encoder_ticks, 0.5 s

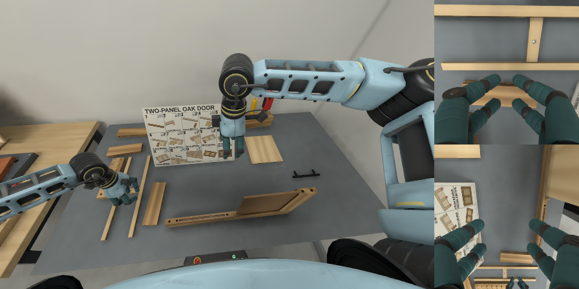R joints 106 34 -95 110 -76 89 76, 409 -76 307, 0 0 -100, -100 0 0, 56, tips 19 -36 131, 19 36 131, -19 36 131, -19 -36 131. L joints 64 80 -90 122 -107 68 44, 366 308 100, 2 -5 -100, 100 -1 2, 14, tips 19 15 131, 19 -15 131, -19 -16 131, -19 15 131. Torso joints 773. Base. Camera 129 -7 667, 62 -7 -78, -10 -99 0
3256,2431,964,3304,1179,3060,2910,56,19,-36,131,19,36,131,-19,36,131,-19,-36,131,2773,2956,1029,3435,831,2827,2551,14,19,15,131,19,-15,131,-19,-16,131,-19,15,131,773,0,0,2048

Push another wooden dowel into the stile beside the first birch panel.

3256,2431,964,3304,1179,3061,2910,56,19,-36,131,19,36,131,-19,36,131,-19,-36,131,2759,2981,1062,3159,943,2802,2240,14,19,15,131,19,-15,131,-19,-15,131,-19,15,131,773,0,0,2048
